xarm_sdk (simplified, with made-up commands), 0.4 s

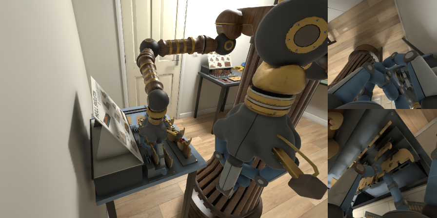R 622 4 117, 0 -21 -98, 100 0 0, 12, tips 0 -16 179, 146 0 158, 0 16 178, -146 0 158. L 581 412 356, -1 0 -100, 94 35 -1, 4, tips 0 16 165, -25 0 113, -1 -7 177, 15 0 151. Base. Camera 812 545 645, -36 -80 -49, -92 39 4
right.set_servo_cartesian([621.8, 3.7, 117.0, -179.9, 12.3, 90.1])
right.set_gripper_position(54)
right.move_thumb(0.0, -16.0, 178.8)
right.move_index(146.0, 0.0, 157.6)
right.move_middle(0.0, 16.0, 178.4)
right.move_ring(-145.7, 0.0, 157.7)
left.set_servo_cartesian([581.1, 411.8, 356.4, -179.7, -0.3, 110.3])
left.set_gripper_position(15)
left.move_thumb(0.0, 15.7, 165.2)
left.move_index(-25.2, 0.1, 113.0)
left.move_middle(-0.5, -7.4, 177.4)
left.move_ring(15.1, 0.3, 151.5)
base.move(0.0, 0.0, 0.0)

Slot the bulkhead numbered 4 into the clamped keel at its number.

right.set_servo_cartesian([621.8, 3.6, 117.2, -179.9, 12.4, 90.1])
right.set_gripper_position(5)
right.move_thumb(0.0, -8.6, 178.9)
right.move_index(146.5, 0.0, 157.3)
right.move_middle(0.0, 10.8, 178.6)
right.move_ring(-145.9, 0.0, 158.2)
left.set_servo_cartesian([581.1, 411.7, 356.5, -179.7, -0.4, 110.3])
left.move_index(-26.3, 0.0, 113.5)
left.move_middle(-0.4, -8.1, 176.7)
left.move_ring(17.5, 0.3, 149.2)
base.move(0.0, 0.1, 0.0)
